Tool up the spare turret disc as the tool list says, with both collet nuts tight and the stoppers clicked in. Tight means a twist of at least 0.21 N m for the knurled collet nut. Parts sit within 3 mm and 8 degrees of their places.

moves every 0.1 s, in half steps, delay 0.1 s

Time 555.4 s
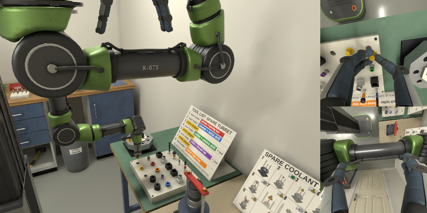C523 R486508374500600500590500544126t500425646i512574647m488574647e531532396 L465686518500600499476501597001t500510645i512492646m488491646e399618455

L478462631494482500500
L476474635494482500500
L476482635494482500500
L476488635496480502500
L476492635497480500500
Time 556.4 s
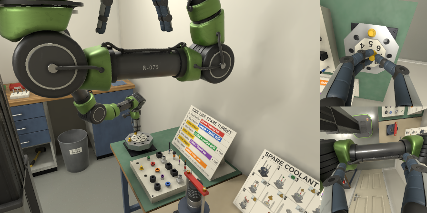C523 R486508375500600500590500544126t500425646i512574647m488574647e531532396 L457681573502599490452510587001t500510645i512492646m488491646e420607493

L490526551500492500500
L493524521
L497516506
L499508499
hold
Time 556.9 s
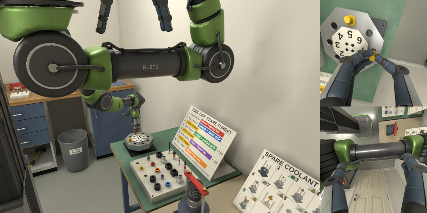C523 R486508375500600500590500544126t500425646i512574647m488574647e531532396 L456686582503599490447510584001t500510645i512492646m488491646e423601501

hold
hold
L500500494506500500500
L500502494508500500500
L500510492508500500500
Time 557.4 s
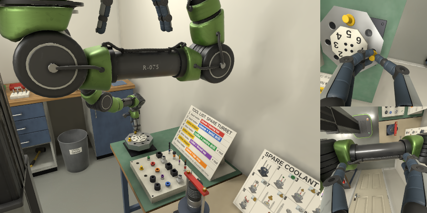C523 R486508375500600500590500544126t500425646i512574647m488574647e531532396 L456687582503600492448508585001t500510645i512492646m488491646e423602500

L500514494
L498520496503500500500
L497522497
L499522499
L497522497
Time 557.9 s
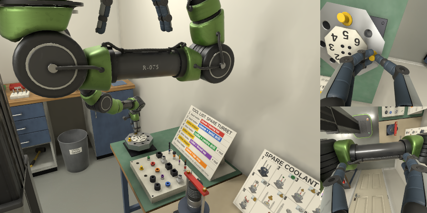C523 R486508375500600500590500544126t500425646i512574647m488574647e531532396 L456690582503600494448506585001t500510644i512492646m488491646e423602500

L498524496
L498528496
L497530497
L497526497
L497514497
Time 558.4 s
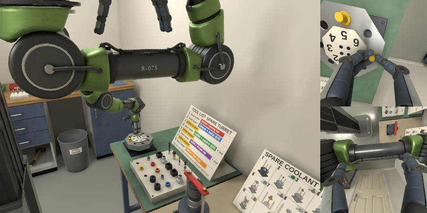C523 R486509373500600500590500544126t500425646i512574647m488574647e531532396 L456691582503600495448506585001t500509644i512492645m488491645e424600502

L497502497
L497498497
L497496497
L498494496
hold
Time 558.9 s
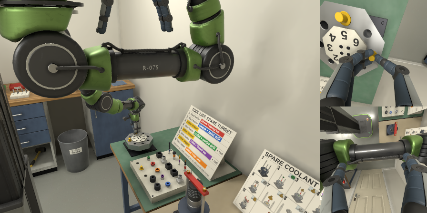C523 R486508375500600500590500544126t500425646i512574647m488574647e531532396 L456691582503600494448506585001t500509644i512491646m488491646e423602500

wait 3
Lt500491496i500509497m500507497
Lt500497499i500502499m500502499
Lt500505500i500495500m500495500
Lt500507501i500493500m500493500
Lt500507501i500492500m500493500
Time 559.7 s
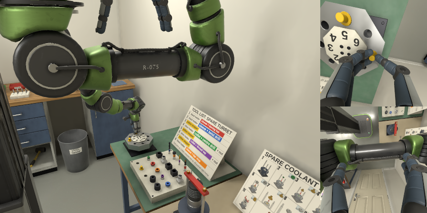C523 R486508375500600500590500544126t500425646i512574647m488574647e531532396 L456691582503600494448506585008t500513645i512489646m488488646e423602500

Li500493501m500494501
Li500497500m500498500
Li500500501
L499492499t500499500i500501500m500501500
L499480499
L502468483500498500500t500502500i500498500m500498501
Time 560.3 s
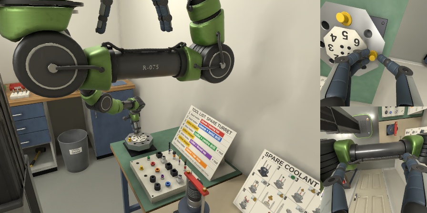C523 R486508375500600500590500544126t500425646i512574647m488574647e531532396 L456690582503600494448506585016t500517646i512483647m488484646e423602499

L507458452500496500500
L515460418501494501500i500498500m500498500
L520470389501490501500
L525484372501488501500
L528494364501488501500
